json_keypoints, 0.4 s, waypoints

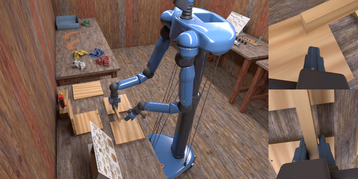R 515 -66 122, 0 -1 -100, 97 25 0, 22. L 423 64 107, 53 -22 -82, -39 -92 0, 0. Base. Camera 502 1253 1300, -9 -80 -60, -99 11 2
{"right": {"points": [514.0, -65.5, 242.2, 494.3, -71.7, 122.2, 534.8, -61.2, 122.3]}, "left": {"points": [358.9, 90.6, 204.8, 419.0, 54.5, 106.9, 426.8, 72.9, 106.9]}, "base": [0.0, 0.0, 0.000]}

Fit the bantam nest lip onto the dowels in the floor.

{"right": {"points": [514.2, -65.6, 242.6, 505.0, -68.9, 122.6, 524.4, -64.0, 122.6]}, "left": {"points": [359.1, 90.7, 204.9, 419.1, 54.6, 106.9, 426.9, 73.0, 107.0]}, "base": [63.0, 2.0, -0.002]}
